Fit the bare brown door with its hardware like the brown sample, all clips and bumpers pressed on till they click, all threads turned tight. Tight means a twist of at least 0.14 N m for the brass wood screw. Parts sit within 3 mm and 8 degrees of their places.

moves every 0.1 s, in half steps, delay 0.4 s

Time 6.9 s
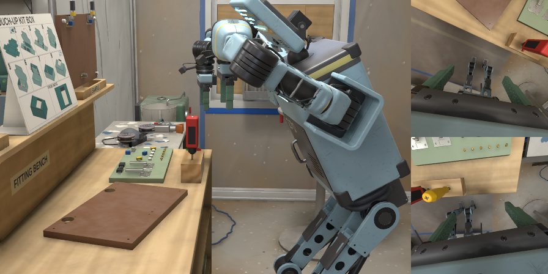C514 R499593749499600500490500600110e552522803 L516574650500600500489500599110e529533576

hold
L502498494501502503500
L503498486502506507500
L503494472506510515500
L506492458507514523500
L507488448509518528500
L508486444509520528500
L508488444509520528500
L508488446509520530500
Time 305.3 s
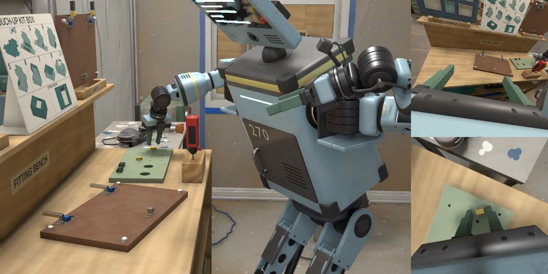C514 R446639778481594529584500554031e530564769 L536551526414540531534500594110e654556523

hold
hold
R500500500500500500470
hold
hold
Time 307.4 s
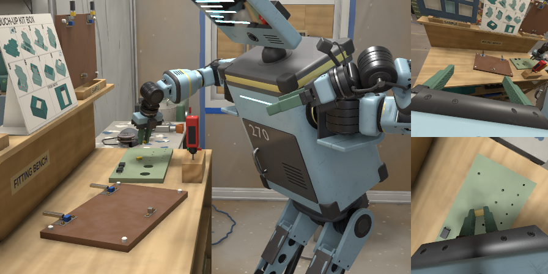C514 R438630748479594527578499563020e518562768 L536551526414540531534500594110e654557523

R470498393500488500500
R470500393498488499500
R470502393498488499500
R470500393500490500500
R470500393500490500500
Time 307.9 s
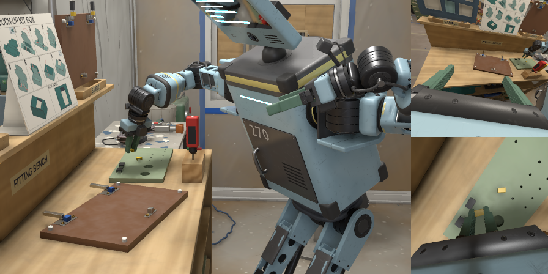C514 R429630719476594524571500571020e496564763 L536551526414540531534500594110e654557523

R471500391500488500500e420498425
R471500391499488502500e427498421
R470500393499488502500e434496419
R472502394500490500500
R470498393500490500500
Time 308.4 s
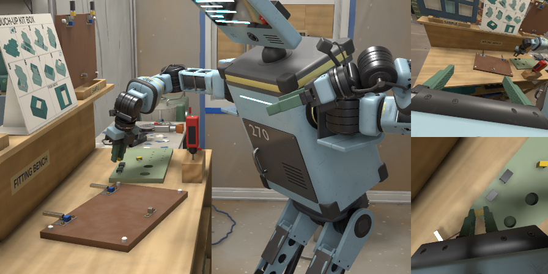C514 R421630689474594522563499578020e471566747 L536551526414540531534500594110e654556523

R469498392498488499500
R470502393498488499500
R470502393500488500500
R471500391499488502500
R471500391499490502500e482498397
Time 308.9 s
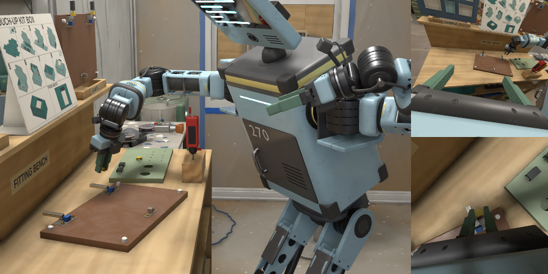C514 R413629659472594519554499584020e453565723 L536551526414540531534500594110e654557523

R470500393499490502500
R470498393500488500500
R473502392498488499500
R470500393497488501500
R472506400499488502500
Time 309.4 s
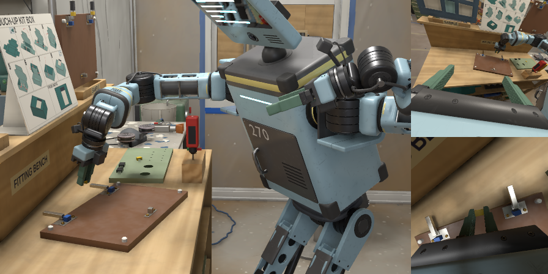C514 R404629629470594516545499589020e445566696 L536551526414540531534500594110e654556523

R476512410499490502500
R482520439499494502500
R491528472
R494526492
R498516499
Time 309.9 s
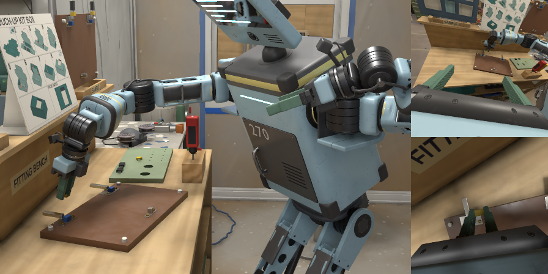C514 R397630601469594512535499593020e447569666 L536551526414540531534500594110e654556523

R499508502
hold
hold
R500500500
hold
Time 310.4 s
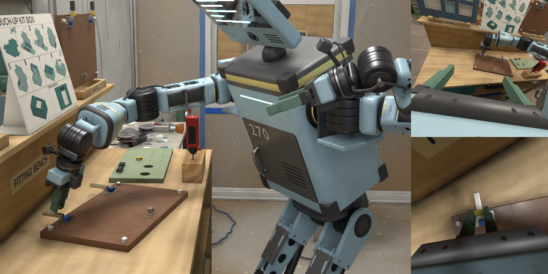C514 R395636595468594512534500594020e451573654 L536551526414540531534500594110e654556523

hold
R498504499
R498508499
R498512499
R500512500
R500512500e501500496
R500512500e500498494
R500508500500502500500
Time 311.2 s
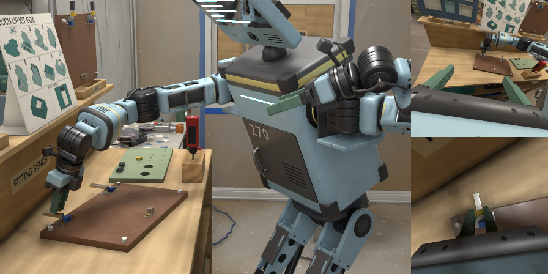C514 R395637595468594512534500594020e452574653 L536551526414540531534500594110e654556523

hold
hold
R500512500
R500516500
R499522502
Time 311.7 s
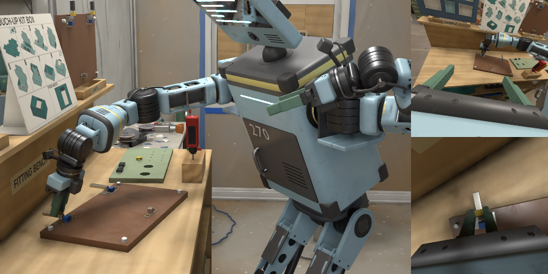C514 R395639595467594512535500594020e452574653 L536551526414540531534500594110e654556523

R499526502
R499528502
hold
hold
R500514500
R500504500
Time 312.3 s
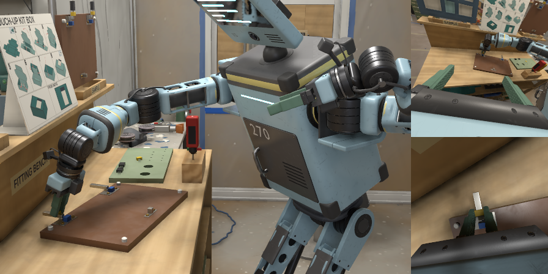C514 R395639595467594512535500594020e452574652 L537551526414540531534500594110e654556523

R500502500
R498500499501500498510
R498500499500500500506
L500500500
R499500502
R499496502
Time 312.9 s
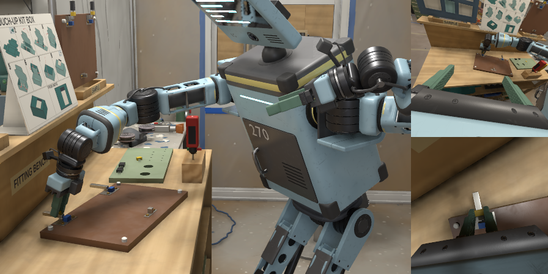C514 R395639595468594512535500594020e452574653 L536551526414540531534500594110e654556523

R500482500
R501466503500500500503
R505462516499502497500
R511470537499504497503
R517484569497508495500
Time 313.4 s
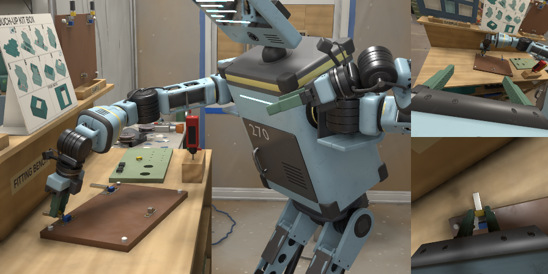C514 R394639595468594512535500594026e452574653 L536551526414540531534500594110e654556523

R524496592498510493503e473488607
R528500604498512493500e480490616
R530502607496512492503e488494616
R530502607496512492500e498496613
R530502607498512493503e506498608
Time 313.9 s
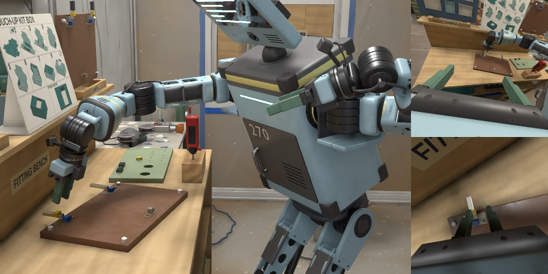C514 R397631603470595512538500593032e447570665 L536551526414540531534500594110e654556523

R528502604496514492500e514498604
R528504604496514492503e521498602
R528502604498512493500e528496600
R530502605498512493500
R528502604496512492500
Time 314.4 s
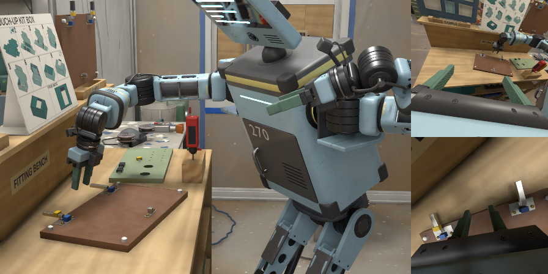C514 R405631631476596512547501588041e445568696 L536551526414540531534500594110e654557523

R528502604496512492500
R528504604496512492500
R527506602496512492503
R527506602496514494500
R529506603496514494500
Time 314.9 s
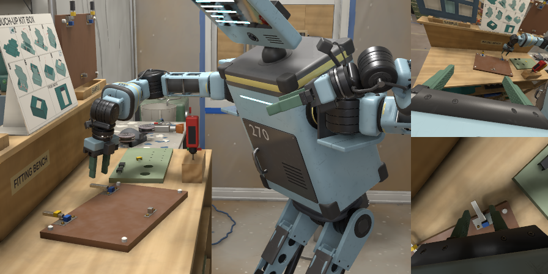C514 R413632660484598510558501582044e454567724 L536551526414540531534500594110e654557523

R529508603496512494500
R527508602496512494500
R527508602496512494500
R526508604496512494500
R527508602495512496500
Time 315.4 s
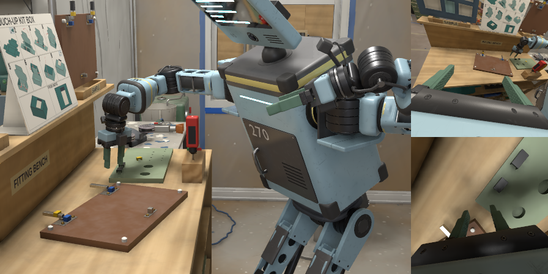C514 R421633689491599507567501574047e470566746 L536551526414540531534500594110e654557523

R527506602495512496500e570494536
R526506597496512494500e563498527
R523506588496510494500e551496519
R517506569497508497500e536496512
R511504548499506497500e527498509
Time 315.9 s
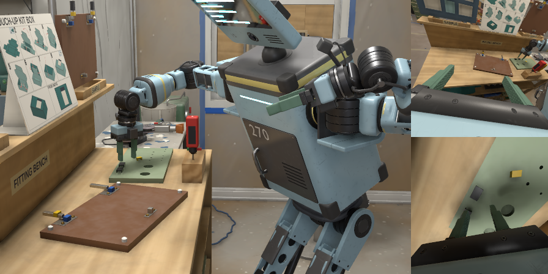C514 R429635717496600503575501566047e491563760 L536551526414540531534500594110e654557523

R507502530
R505502516500502500500
R504502508
hold
hold
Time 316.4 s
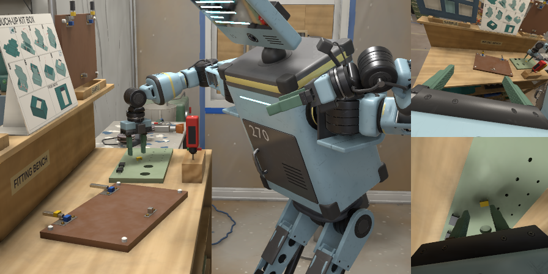C514 R434637738500600500581500559047e504562765 L536551526414540531534500594110e654557523

hold
hold
R501512503501504498488
R503522503501506498484
R504526501500504500500
R502526501
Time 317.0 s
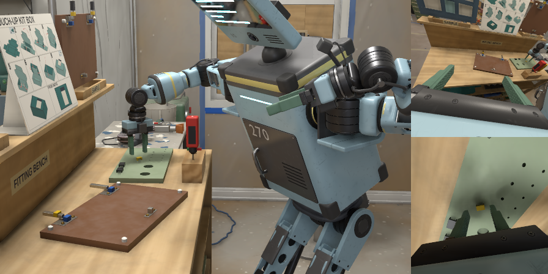C514 R435637740500600500581500558047e505562766 L536551526414540531534500594110e654557523

R500518500
R500510500
hold
hold
R500500500500500500470
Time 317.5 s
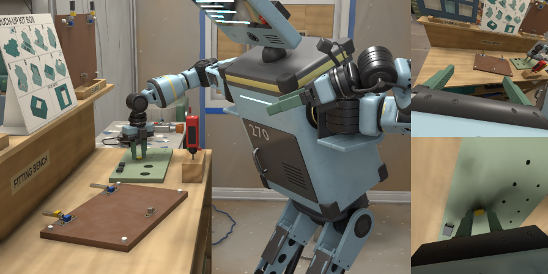C514 R436643741500600500583500556031e504562765 L536551526414540531534500594110e654557523

hold
hold
hold
hold
hold
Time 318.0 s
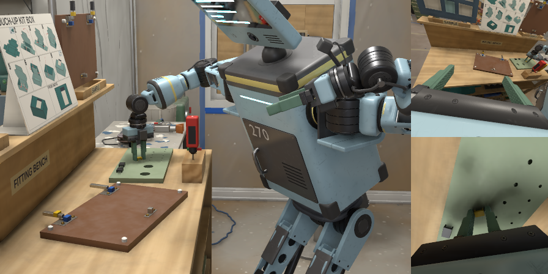C514 R436644741500600500583500556020e503562765 L536551526414540531534500594110e654557523

R500484500
R499464497
R496442482500496500500
R491434459500492500500
R484454427500486500500
R480484403500480500500
R477500393500476500500
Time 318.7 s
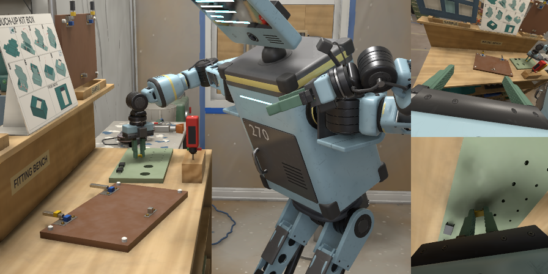C514 R436640741500600500583500556020e504562766 L536551526414540531534500594110e654557523

R477502393500478500500
R477500393500478500500
R477500393498478499500
R477500393498478499500
R477500393500478500500e424504443
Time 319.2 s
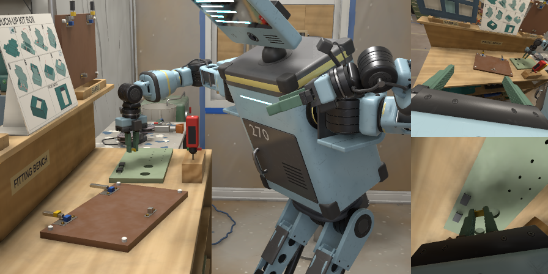C514 R431630720500600500574500568020e494562762 L536551526414540531534500594110e654557523

R477500393500478500500e427502435
R477498393499478502500
R479502394500478500500
R476502395500478500500
R479506400500478500500
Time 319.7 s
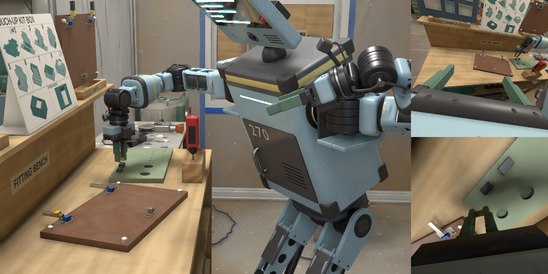C514 R425631691501600500558499582020e473565749 L536551526414540531534500594110e654556523

R481510411499480502500
R486520441497486501500
R493528470e488508473
R499526491e495500490
R501516498e497500495
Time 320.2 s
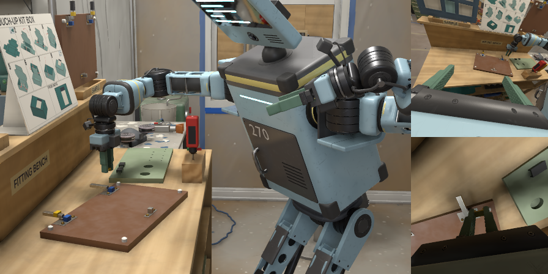C514 R418631662501600501539499592020e456567727 L536551526414540531534500594110e654556523

Re500504500
R500500500500500500500
R499502502
hold
hold
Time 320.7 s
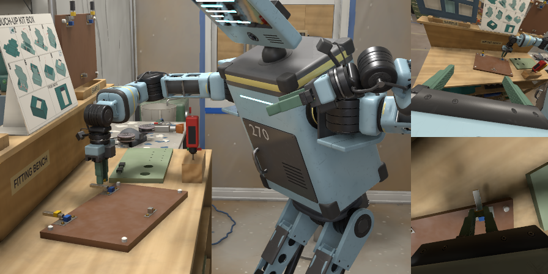C514 R416637653500600500534500594020e452569720 L536551526414540531534500594110e654556523

hold
R499504502
R497508501
R497510501
R498512499
R500514500
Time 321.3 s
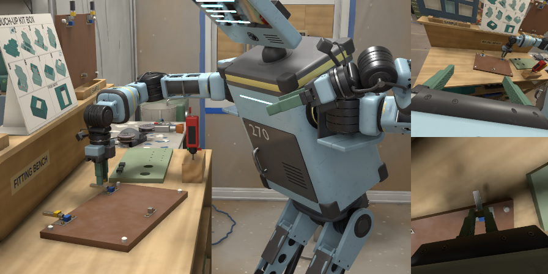C514 R416637653500600500534500594020e452569720 L536551526414540531534500594110e654556523

R500512500
R501510498
hold
hold
R500508500
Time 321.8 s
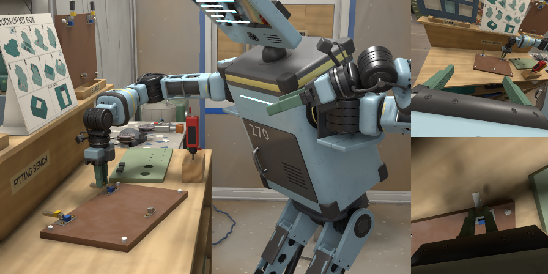C514 R416640653500600500534500594020e452570719 L536551526414540531534500594110e654556523

R500514500
R500520500
R500524500
R500526500
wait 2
R500530500
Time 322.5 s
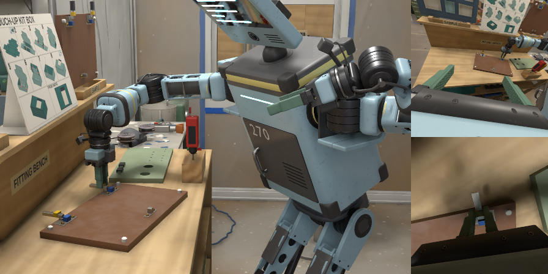C514 R416640653500600500534500594020e452571719 L536551526414540531534500594110e654556523

R500532500
R500532500
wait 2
R500516500
R498502499
R498500499
R498498499500500500510
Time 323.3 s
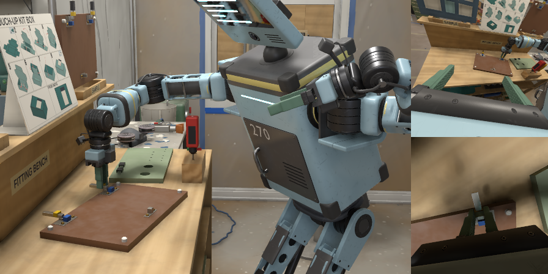C514 R416641653500600500534500594020e452571719 L537551526414540531534500594110e654556523

R498498499499500502506
hold
R500498500
R500496500
R500482500
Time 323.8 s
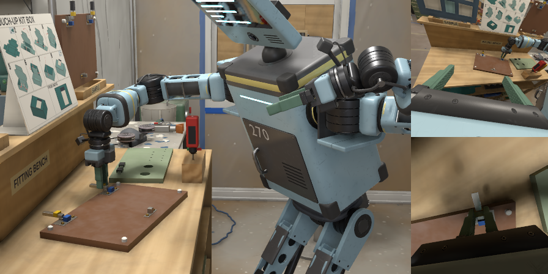C514 R416640653501600500534500594026e452571719 L536551526414540531534500594110e654556523

R502468501500500500504
R501464509502504501500
R501470523503510503504
R502482545504522506500
R503494560506530508504e521486543
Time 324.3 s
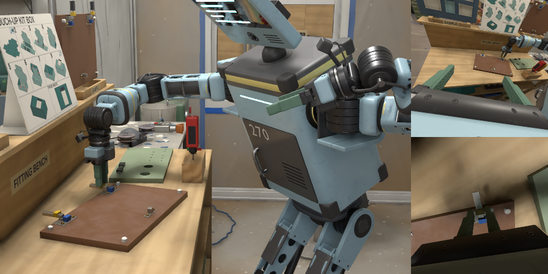C514 R416637653500600500534500594028e452570720 L536551526414540531534500594110e654556523

R504500569508534509500
R504500571509534511504
R504500571509534511500
R504502571508534509504
R504502571508534509500
